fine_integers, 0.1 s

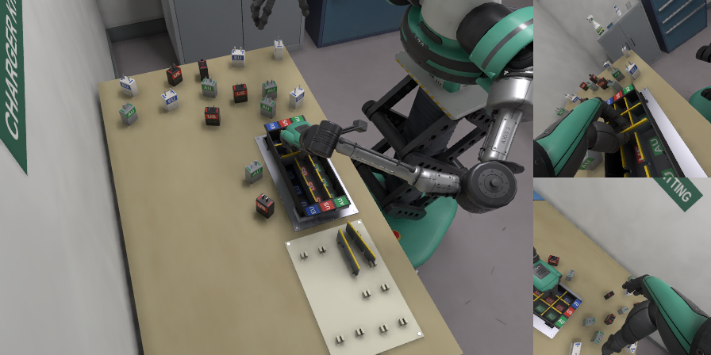R 451 -128 1132, 0 0 -100, 100 0 0, 96, tips 15 -12 123, 21 106 124, 4 106 125, -13 107 122, -28 104 102. L 476 59 861, -1 -10 -100, 0 100 -10, 0, tips 14 -41 125, 23 -53 126, 5 -54 125, -10 -43 56, -22 -42 51. Base. Camera 857 701 1751, -24 -54 -80, -92 40 0
45085,-12845,113199,-22220,-22196,9,9600,1492,-1201,12307,2112,10563,12425,394,10632,12533,-1256,10667,12163,-2815,10435,10223,47568,5929,86060,44,-31270,1506,0,1437,-4058,12450,2347,-5256,12570,548,-5400,12521,-1014,-4281,5602,-2194,-4193,5124,0,0,0

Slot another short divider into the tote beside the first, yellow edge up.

45096,-12833,113198,-22221,-22191,14,9600,1492,-1200,12307,2112,10562,12425,393,10631,12533,-1256,10666,12164,-2815,10434,10224,47495,5970,84523,49,-31254,1496,0,1869,-6135,11658,2123,-4279,12176,548,-4500,12021,-1065,-4245,5559,-2154,-4188,5117,-3,0,0
